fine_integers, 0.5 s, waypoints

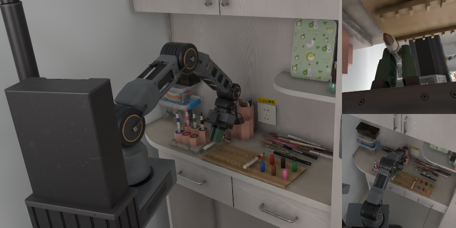R 504 -132 67, -48 21 -85, -42 -91 2, 12. Base. Camera -865 -592 776, 84 39 -38, 37 -92 -11
50383,-13238,6709,-28593,6446,8201,1176,0,0,0

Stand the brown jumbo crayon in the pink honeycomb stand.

48734,-9157,11636,-29238,12272,2023,0,24,0,-4
